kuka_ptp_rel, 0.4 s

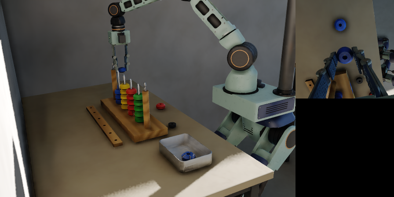R joints 54 36 7 71 -4 73 -136, 410 -443 137, 0 0 -100, -100 2 0, 40. Torso joints 243. Base. Camera 892 929 484, -39 -86 -34, -90 43 -5

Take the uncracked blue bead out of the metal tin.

PTP_REL {A1 2.85, A2 9.67, A3 -0.64, A4 -10.86, A5 -0.39, A6 1.14, A7 -4.06}
GRIP(32.1)
